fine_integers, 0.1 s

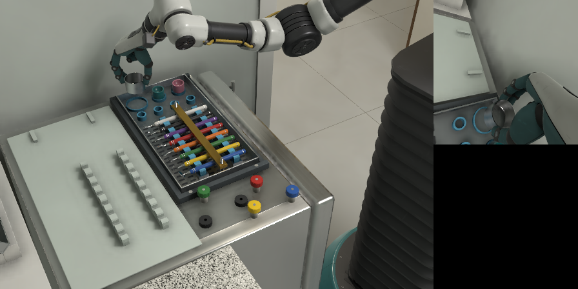R 554 -556 88, 0 0 -100, 57 -82 0, 41, tips 15 18 124, 24 74 126, 6 75 125, -10 43 56, -22 41 51. Base. Camera 1115 471 901, -46 -59 -67, -78 63 -1
55393,-55620,8807,29943,9438,37,4102,1484,1842,12430,2362,7397,12565,642,7490,12525,-1001,4309,5563,-2174,4140,5062,0,0,0

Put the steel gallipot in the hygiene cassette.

55479,-55697,6709,29948,9446,55,2603,1593,3517,12099,2260,6511,12389,628,6645,12321,-1014,4338,5540,-2102,4057,5120,-5,-3,1
